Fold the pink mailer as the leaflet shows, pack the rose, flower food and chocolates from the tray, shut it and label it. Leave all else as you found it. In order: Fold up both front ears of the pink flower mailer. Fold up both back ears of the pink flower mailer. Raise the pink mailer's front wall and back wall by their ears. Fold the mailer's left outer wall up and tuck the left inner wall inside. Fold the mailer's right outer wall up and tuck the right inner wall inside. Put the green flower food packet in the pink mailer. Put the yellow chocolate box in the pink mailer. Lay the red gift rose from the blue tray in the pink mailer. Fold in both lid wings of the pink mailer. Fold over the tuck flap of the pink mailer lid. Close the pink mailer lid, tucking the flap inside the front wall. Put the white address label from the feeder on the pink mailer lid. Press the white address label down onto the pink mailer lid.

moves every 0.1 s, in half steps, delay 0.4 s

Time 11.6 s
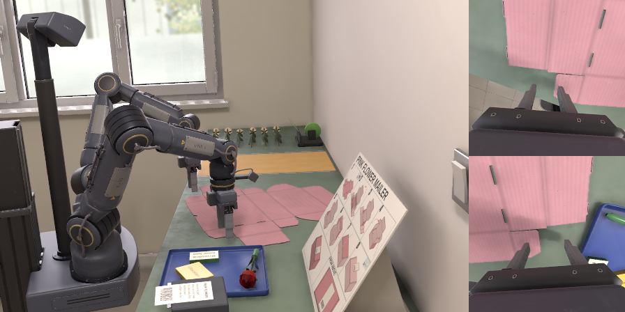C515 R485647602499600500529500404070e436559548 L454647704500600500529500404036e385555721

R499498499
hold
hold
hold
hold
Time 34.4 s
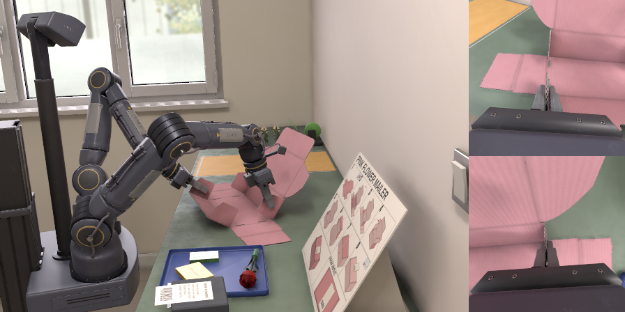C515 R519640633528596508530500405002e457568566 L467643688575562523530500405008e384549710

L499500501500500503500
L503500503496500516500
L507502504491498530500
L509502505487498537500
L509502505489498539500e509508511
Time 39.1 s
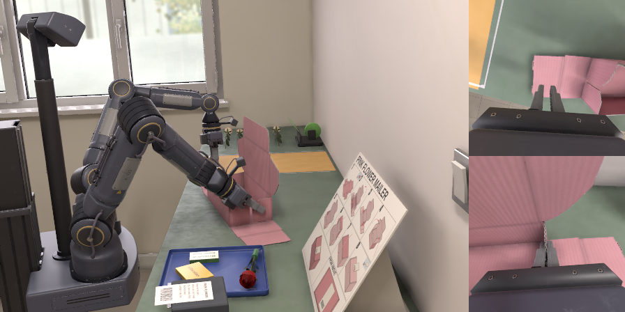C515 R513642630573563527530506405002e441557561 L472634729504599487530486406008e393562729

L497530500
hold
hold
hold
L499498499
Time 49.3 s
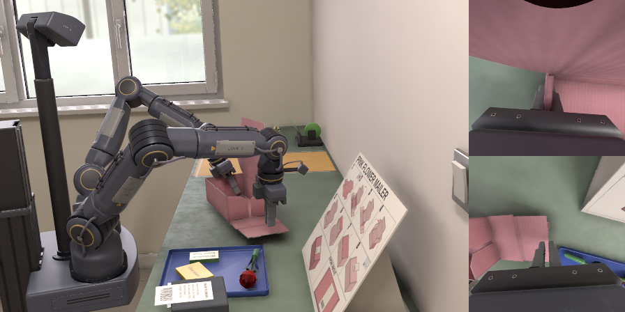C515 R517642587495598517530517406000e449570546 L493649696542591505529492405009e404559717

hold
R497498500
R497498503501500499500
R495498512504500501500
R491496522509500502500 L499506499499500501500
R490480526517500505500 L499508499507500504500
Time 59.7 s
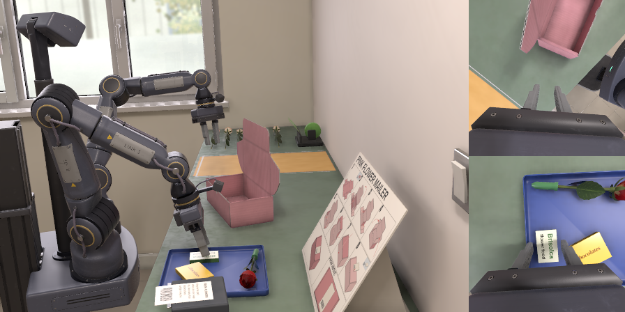C515 R474645569526596501506500400056e393546559 L473609719512598483418500442030e388558725

R496522499
R496512499 L497498500
hold
hold
R499500499500500500497
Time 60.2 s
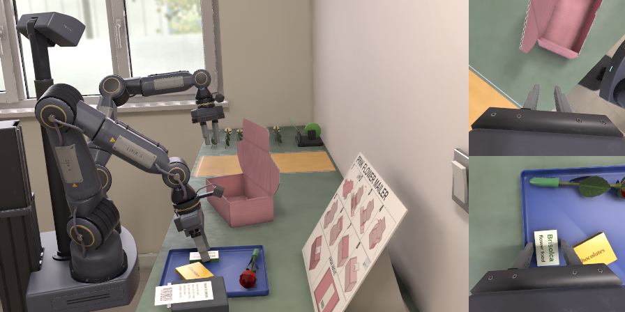C515 R474649569526596501506500400056e395546558 L473609719512598483418500442030e388558725

R499500499500500500496
hold
R499498501
hold
R499498499500500500497
R499498499
R499500499500500500497
hold
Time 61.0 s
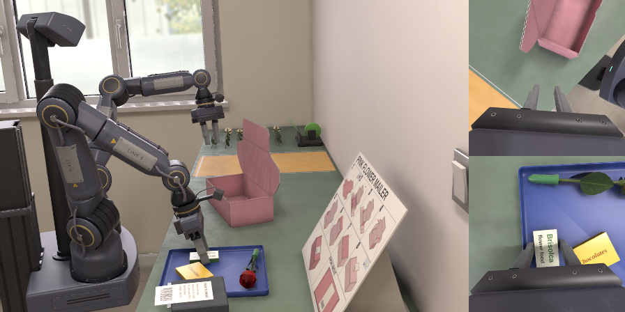C515 R473650569526597501506500400052e396546558 L473609719512598483418500442030e388558725

R497500500500500500497
hold
hold
hold
hold
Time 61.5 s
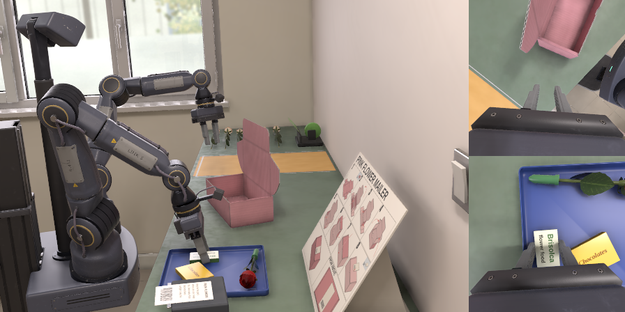C515 R474650569526597501506500400046e396546558 L473609719512598483418500442030e388558725

R500474500
R500448503
R505432515
R510432534500498500500
R518436557500494500500
R524444577500492500500
R529456592500492500500
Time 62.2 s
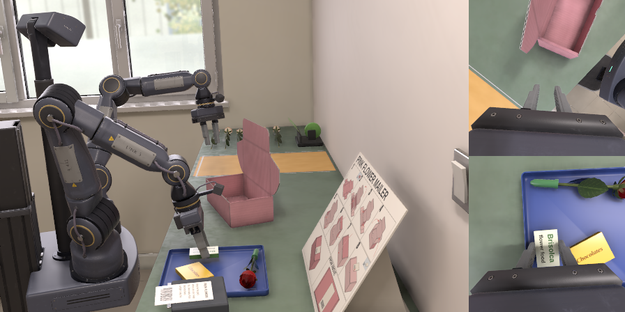C515 R474643569526597501506500400045e391546559 L473609719512598483418500442030e388558725

R533462603500492500500
R533476606500492500500
R531486608501490499500
R531494611503490500500
R533498612503490500500e616522509
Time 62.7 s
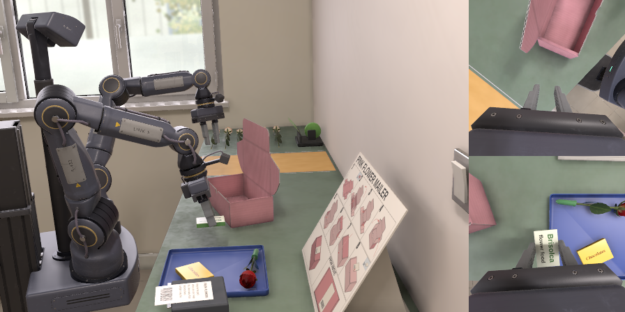C515 R480629588526597502512499401045e399547556 L473609719512598483419500442030e388558725

R534500610500490500500e618528522
R533500609500490500500e610530537
R531500611501490499500e598532553
R533498612501490499500e590532564
R533500612501490499500e584536574
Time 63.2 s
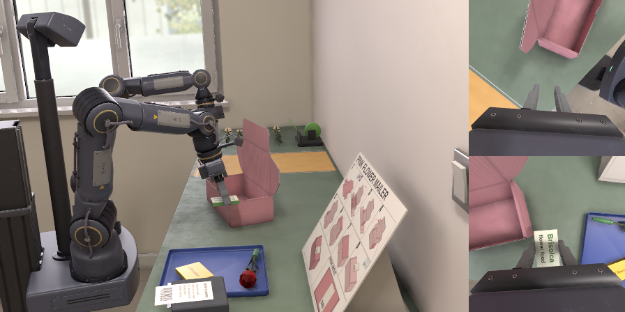C515 R489627616525597505520500402045e427551557 L473609719512598483418500442030e388557725

R531506605501492499500
R526536581501494499500
R521568554501496499500
R515592528
R512590508500498500500
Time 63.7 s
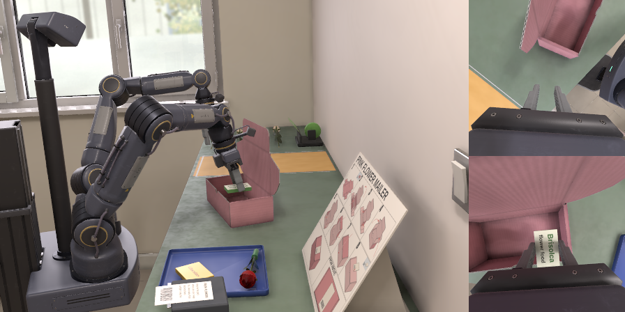C515 R498627645525597507528500404045e450560574 L473609719512598483419500442030e388558725

R506574500
R500546497501500499510
R498524496
Re508508497
hold
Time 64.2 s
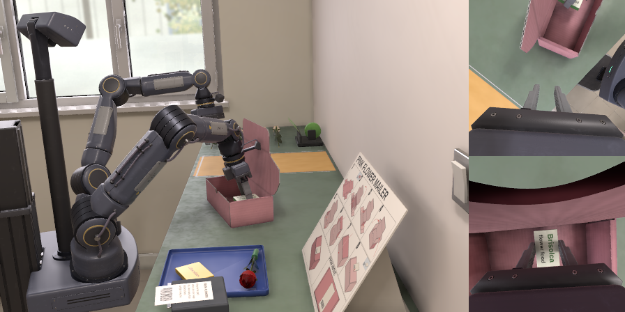C515 R502644655525597507531499405045e458567582 L473609720512598483418500442030e388558725

hold
hold
R496476499
R494452497
R491430498
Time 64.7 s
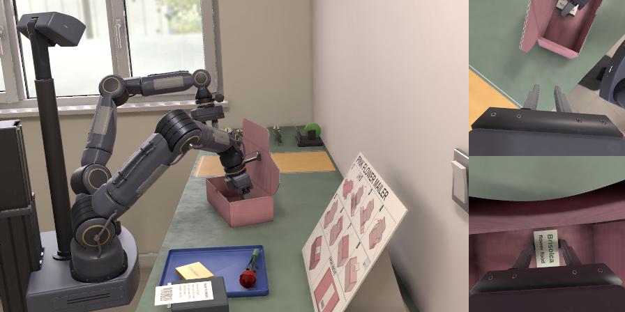C515 R503650655525596508530500405055e460569582 L473609719512598483418500442030e388557725

R493422496
R493420496
R491424489
R481450455500498500500
R471478416500496500500e457474428
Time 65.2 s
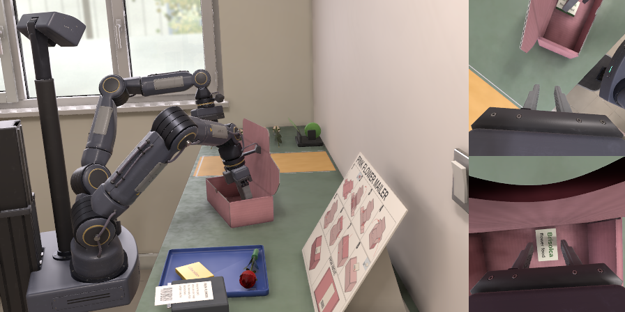C515 R502642655525596508531500405055e457566581 L473609719512598483418500442030e388557725

R467496391500496500500
R466498390500494500500
R464500391499494501500
R466500390499496501500
R467500391500496500500
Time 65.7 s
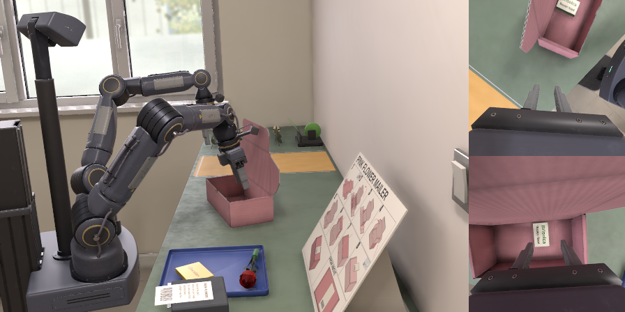C515 R498628647525596508532500405055e449560572 L473609720512598483418500442030e388557725

R466500390500496500540
R466502392499494501540
R466502392499494501540
R466502390499494501540
R466502390500496500540
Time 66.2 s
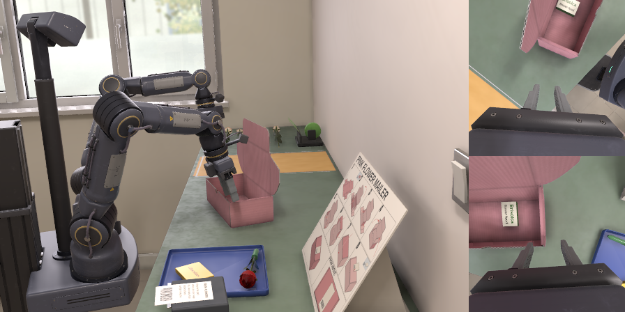C515 R489628616525596510537500407055e420550554 L473609719512598483418500442030e388557725

R467502391500496500535
R467504391499494499500
R466504392497494500500
R464502391499494501500
R466504390499494501500
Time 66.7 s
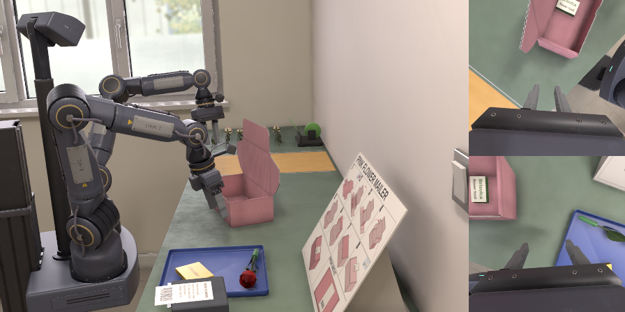C515 R481629591524597511540500408082e398546557 L473609719512598483418500442030e388557725

R467508391
R469532404499496499500
R473554420500496500500
R484570453
R493568478
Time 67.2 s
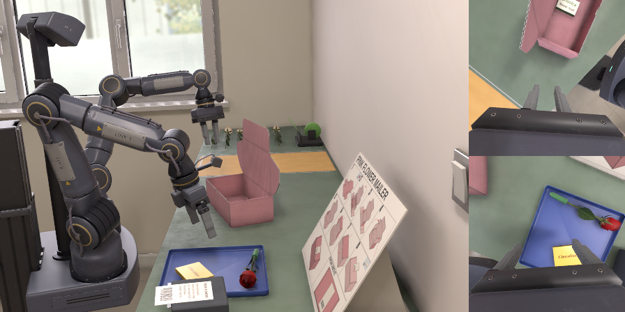C515 R472630560523596512545500411103e386545564 L473609719512598483418500442030e388558725

R497542494
R497516500
hold
hold
R499510499499500499497
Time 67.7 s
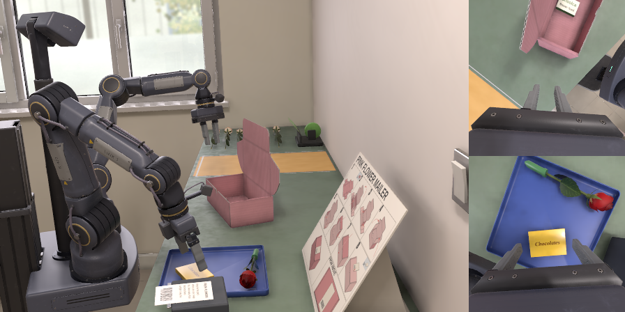C515 R468644546523596513546501411103e392545561 L473609719512598483418500442030e388558725

R497520500500498500497
R496526499
R497522500
R497512500
hold
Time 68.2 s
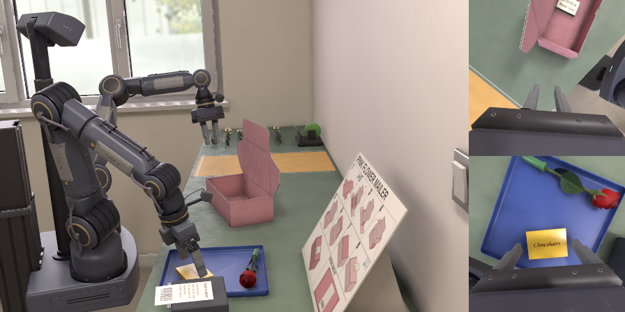C515 R468646546523596512546500411103e393545561 L473609719512598483418500442030e388558725

hold
R499498499500500500497
R499498499499500499496
R497500500499500499497
R497500500500500500500
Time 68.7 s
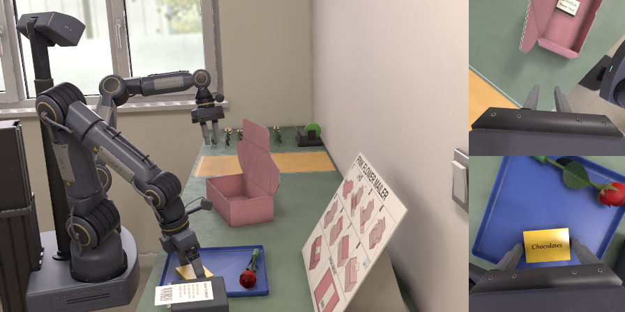C515 R467650546523597512547500412100e395545560 L473609719512598483418500442030e388557725

R499498499500500500497
R500498500
R499498501500500500497
R497500500
R499500499500500500497
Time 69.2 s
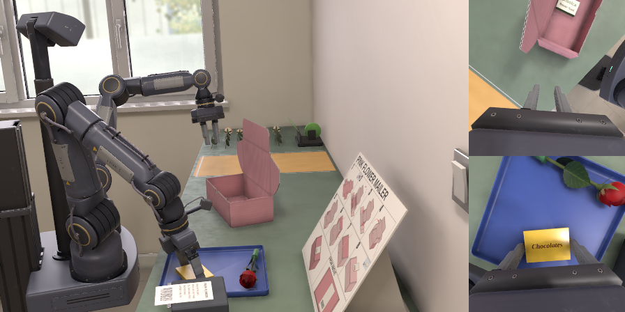C515 R467650546523597512547500412091e395545560 L473609719512598483418500442030e388558725

hold
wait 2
R497474500
R499448504
R504434522
R507438545500502500500e465500520
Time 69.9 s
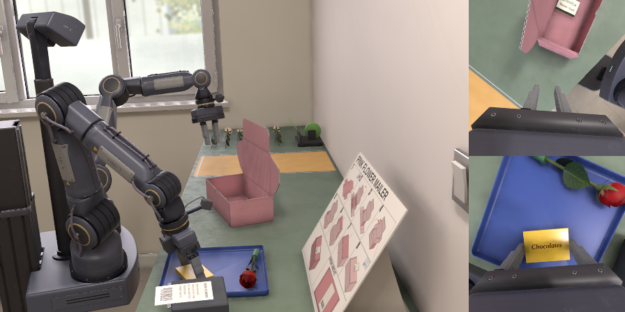C515 R468650546523597512547499412088e395545560 L473609719512598483418500442030e388558725

R511450573500504500500
R515460593500504500500
R517466605501504499500
R519468610503504500500
R519470612501504501500
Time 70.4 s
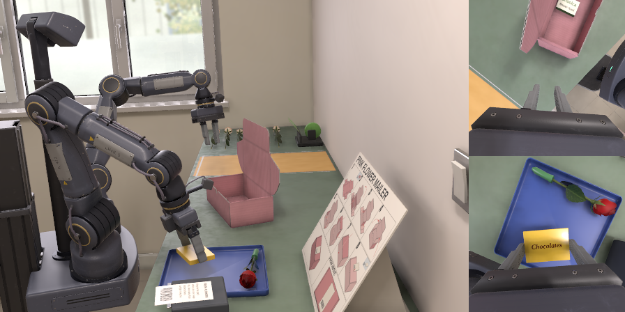C515 R469637553523597511546499411088e388545563 L473609719512598483418500442030e388558725

R520472614500504500500
R517478614501504499500
R518486617503504500500
R519492618503506500500
R519496615
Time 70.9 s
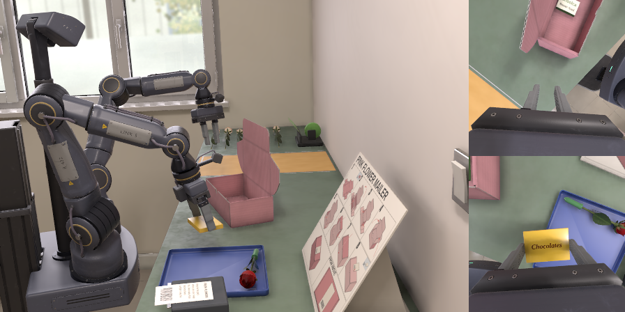C515 R474629580523597510543499410088e387546562 L473609719512598483419500442030e388558725

R516498615501504499500
R517498614501506499500
R519500618
R519500615501506501500e630538541
R516500618501506501500e619538563
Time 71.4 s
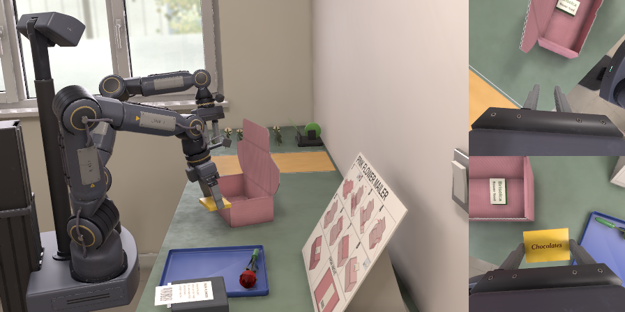C515 R480627613524597509539499408088e412549554 L473609719512598483418500442030e388558725

R518498617501506499500e599536578
R516498615501504499500
R517498614501504499500
R517500614501504499500
R516504610501504499500
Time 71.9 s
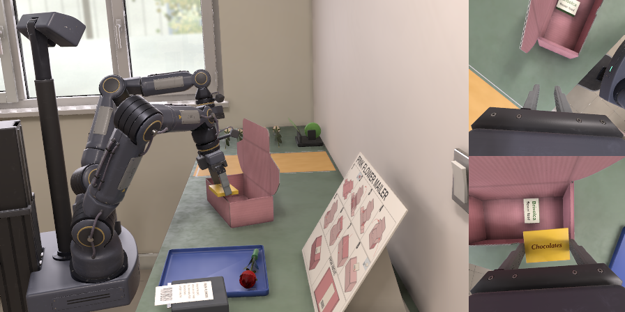C515 R485627643524597508535499406088e444558566 L473609719512598483419500442030e388558725

R515532587
R517566562500502500500e535542562
R514590529e534542537
R510592509e528534517
R504574498e519524506
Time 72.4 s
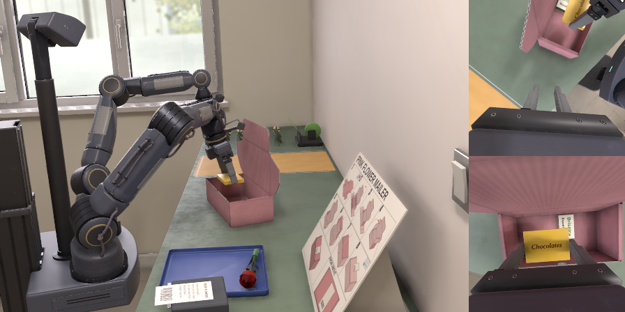C515 R489629672525597507531499405088e457566591 L473609720512598483419500442030e388558725

R501550499501500499510e513516504
R499524499
hold
hold
hold
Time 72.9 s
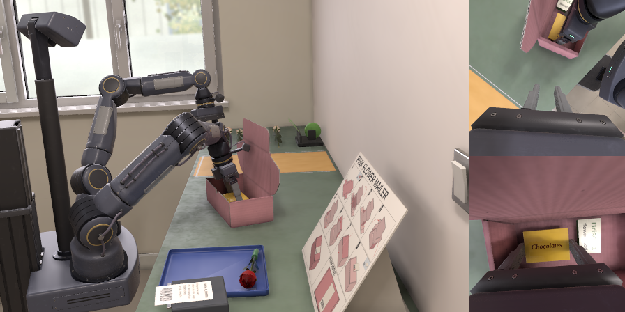C515 R492649676525597507531499405088e463574597 L473609720512598483418500442030e388557725

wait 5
R500498497
hold
hold
hold
R497476497
R496452496
R493430496
